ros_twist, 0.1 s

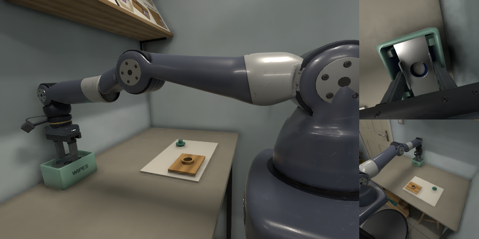R 754 73 73, -1 0 -100, 100 8 -1, 54. Base. Camera 145 383 321, 46 -86 -23, -89 -46 -5

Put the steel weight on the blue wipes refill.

twist: {linear: {x: 0.000, y: -0.010, z: -0.031}, angular: {x: 0.00, y: 0.00, z: 0.00}}
gripper: {position: 0.045}
cmd_vel: {linear: {x: 0.000, y: 0.000}, angular: {z: 0.00}}
